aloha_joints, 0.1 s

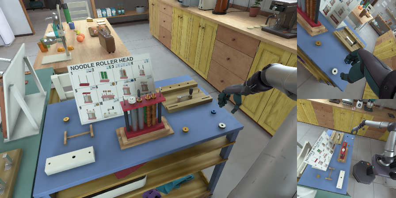R joints 69 44 26 73 19 53 -77, 487 -398 126, -3 1 -100, 96 27 -3, 40, tips 15 19 124, 21 75 126, 4 75 126, -13 75 122, -28 77 110. Torso joints 606. Base. Camera 42 121 645, 75 -25 -61, -34 -94 -3
[1.203, 0.768, 0.450, 1.276, 0.332, 0.932, -1.342, 0.42, 0.015, 0.019, 0.124, 0.021, 0.075, 0.126, 0.004, 0.075, 0.126, -0.013, 0.075, 0.122, -0.028, 0.077, 0.110, 0.606, 0.000, 0.000, 0.000]

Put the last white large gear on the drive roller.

[1.213, 0.856, 0.453, 1.320, 0.334, 0.820, -1.414, 0.42, 0.015, 0.019, 0.124, 0.021, 0.075, 0.126, 0.004, 0.075, 0.126, -0.013, 0.075, 0.122, -0.028, 0.077, 0.110, 0.606, 0.000, 0.000, 0.000]
